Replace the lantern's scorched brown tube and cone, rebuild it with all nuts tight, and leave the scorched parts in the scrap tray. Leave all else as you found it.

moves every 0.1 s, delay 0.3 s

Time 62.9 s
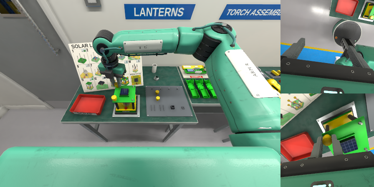C552 R469593334500600501600500497023e562537330 L385489290500600499600500500110e380478208 E500552

R501499499500440499500
R501499499500443500500
R501499499501464500500
R501500499501486500500
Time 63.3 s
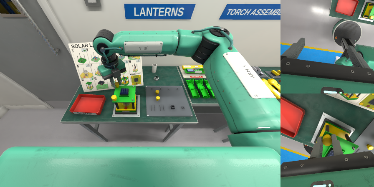C552 R469593334500600501573500568023e562540330 L385489290500600499600500500110e380477208 E500552

hold
hold
R501500499500525500515
R501500499500550500500
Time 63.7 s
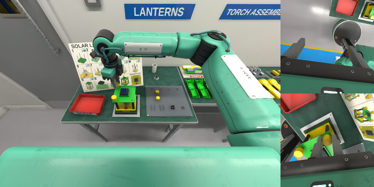C552 R469593334500600500527500596023e562542331 L385489290500600499600500500110e380477208 E500552

R501499499501561500500e499491499
R501498499501561500500
R501499499500561500500
R501500499500562500500e499490498
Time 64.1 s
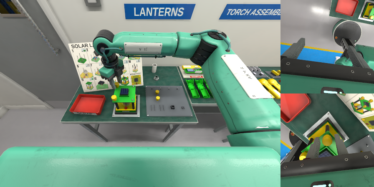C552 R469593333500600500567500574038e562540331 L385489290500600499600500500110e380477208 E500552

R501499499500562501500
R501498499501561501500
R502499498500561500500
R501499499500561500500
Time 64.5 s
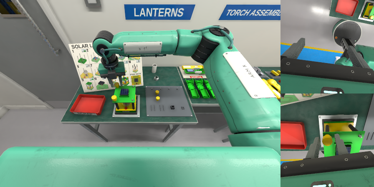C552 R469594334501600501600499493038e562536330 L385489290500600499600500500110e380478208 E500552

R500499499500561501500e498488497
R501499499500561501500
R502499499500561500500
R501499499500561500500
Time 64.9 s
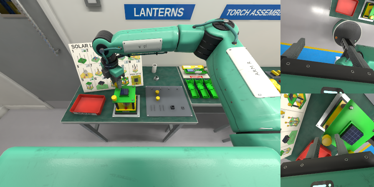C552 R469593334501600501557500418038e561532329 L385489290500600499600500500110e380478208 E500552

R501499499501561500500
R501499499501562500500e497485495
R501499499500562500500
R500498499500561501500
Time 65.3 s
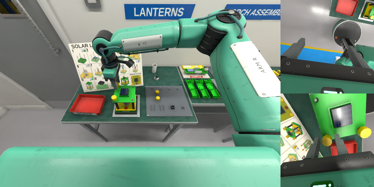C552 R469593333501600500471501404038e560526327 L385489290500600499600500500110e380477208 E500552

R501499499501561501500
R501499499500561500500e495482493
R501499499500561500500
R501499499500561500500
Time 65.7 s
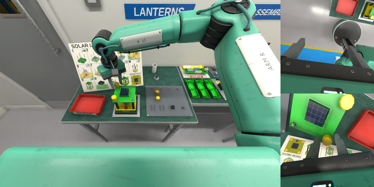C552 R469593333501600500412501453038e560521326 L385489290500600499600500500110e380477208 E500552

R501499498500561500500
R501499499500553500462
R501499499501511500500
R501499499500466500500
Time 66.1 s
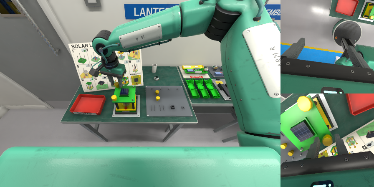C552 R469593333501600500413501550038e557512322 L385489290500600499600500500110e380477208 E500552

R501499499500444500500
R501499500500439500500
R501499499500438500500
R501499499500439500500e503517507
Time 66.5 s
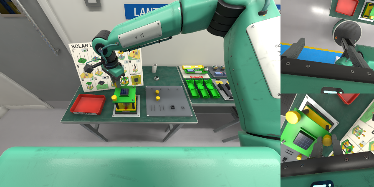C552 R469593333501600500412501548023e558514323 L385489290500600499600500500110e380477208 E500552

R501499499500439500500
R501499499500439500500
R501499499500439500500
R501499499500439499500
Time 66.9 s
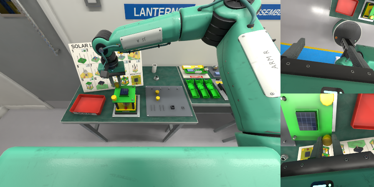C552 R469593333501600500404501471023e559520325 L385489290500600499600500500110e380477208 E500552

R501499499500438499500
R501499499500438499500e500511503
R501499499500439500500
R501499499500439500500
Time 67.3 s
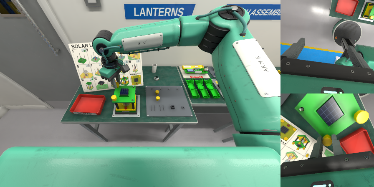C552 R469593333501600501462501407023e561527328 L385489290500600499600500500110e380477208 E500552

R501499498500439500500
R501499498500439500500
R501499498500439499500
R501499499500438499500e499506501
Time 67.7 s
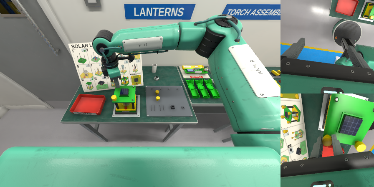C552 R469593334501600501549500413023e562532329 L385489290500600499600500500110e380477208 E500552

R501499499500438500500
R501499499500439499500
R501499499500439499500
R501499499500439499500
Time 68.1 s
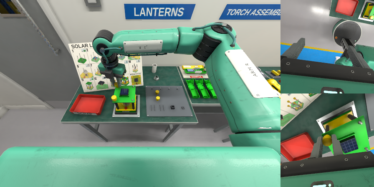C552 R469593333500600501599500485023e562536330 L385489290500600499600500500110e380477208 E500552

R501499499500439499500
R501499499500443500500
R502499499501463500500
hold
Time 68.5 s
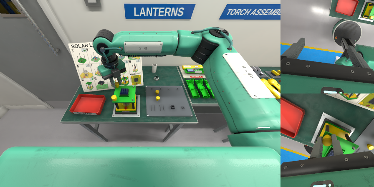C552 R469593333500600501566500575023e562541331 L385489290500600499600500500110e380477208 E500552

R501499499
R501499499500500500500
hold
hold
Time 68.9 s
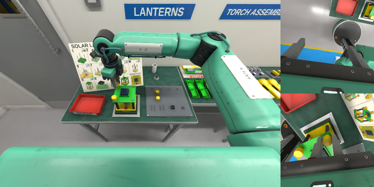C552 R469593333500600500528500596023e562542331 L385489290500600499600500500110e380477208 E500552

R501499499501525500515
R501499499501550500500e499492499
R501499498500560500500
R501499499500561500500
R501499499500561500500
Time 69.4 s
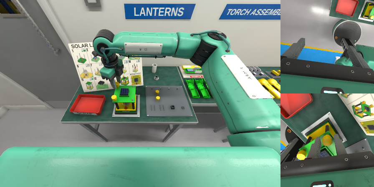C552 R469593334500600501559499581038e562541331 L385489290500600499600500500110e380477208 E500552

R501499499500561501500e499489498
R501499499500561501500
R501498499500561500500
R501499499500561500500
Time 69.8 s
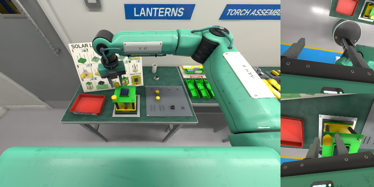C552 R469593333501600501599499516038e562539330 L385489290500600499600500500110e380477208 E500552

R501499499501561500500
R501499499501561501500
R501499499500561501500
R501499499500562500500e498488497
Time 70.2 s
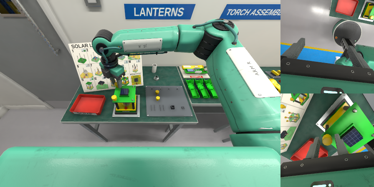C552 R469593334501600501566500425038e561533329 L385489290500600499600500500110e380477208 E500552

R501499499500561500500
R501499499500561500500
R501499499501561501500e498485495
R501499499501561501500
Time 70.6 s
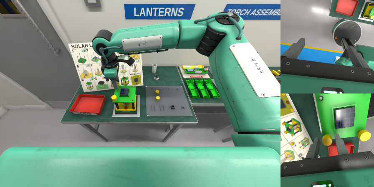C552 R469593333501600501493501400038e561530328 L385489290500600499600500500110e380478208 E500552

R501498499500561500500
R501499499500561500500
R500499499500561500500
R501499499500561500500e495481492
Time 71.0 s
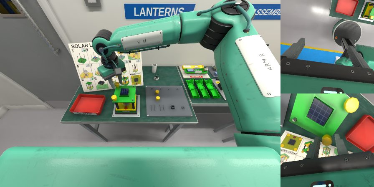C552 R469593333501600500412501452038e560522326 L385489290500600499600500500110e380477208 E500552

R501499499500553500462
R501499499501512500500
R501499499500467500500
R501499499500443500500
